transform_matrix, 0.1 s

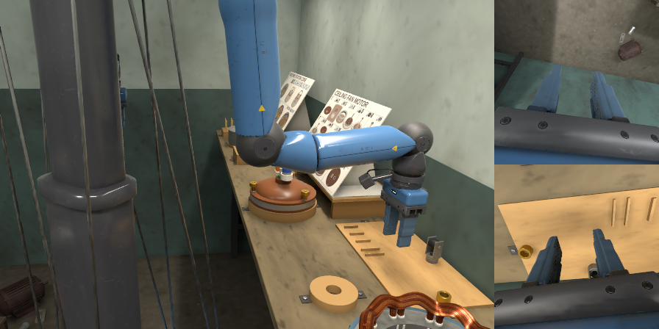R 321 -482 94, 0 1 -100, 71 70 1, 44. L 348 457 218, 19 18 -97, -67 74 0, 40. Base. Camera -521 -591 515, 81 49 -32, 52 -85 2
right matrix: -0.705 0.710 0.002 0.321 0.710 0.705 0.009 -0.482 0.005 0.008 -1.000 0.094; gripper: 0.044
left matrix: -0.715 -0.674 0.186 0.348 -0.651 0.739 0.176 0.457 -0.256 0.004 -0.967 0.218; gripper: 0.040
base: 0.000 0.000 0.000

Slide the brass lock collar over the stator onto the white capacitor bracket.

right matrix: -0.585 0.811 -0.004 0.299 0.811 0.585 0.002 -0.536 0.004 -0.002 -1.000 0.078
left matrix: -0.715 -0.674 0.185 0.349 -0.651 0.738 0.177 0.457 -0.256 0.006 -0.967 0.218
